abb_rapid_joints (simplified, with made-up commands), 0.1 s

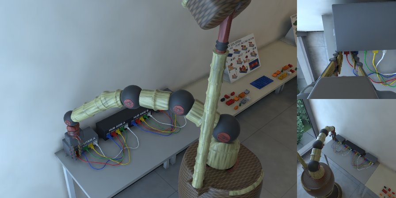R joints -37 66 20 43 0 50 32, 657 479 50, 1 0 -100, 11 -99 0, 28. Torso joints 344. Base. Camera -592 879 1423, 65 -46 -61, -57 -82 3
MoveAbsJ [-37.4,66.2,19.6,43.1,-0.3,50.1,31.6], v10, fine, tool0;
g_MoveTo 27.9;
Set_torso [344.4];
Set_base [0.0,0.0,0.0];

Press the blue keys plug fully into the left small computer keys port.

MoveAbsJ [-37.2,64.5,19.8,44.3,-0.3,50.6,31.4], v80, fine, tool0;
g_MoveTo 22.0;
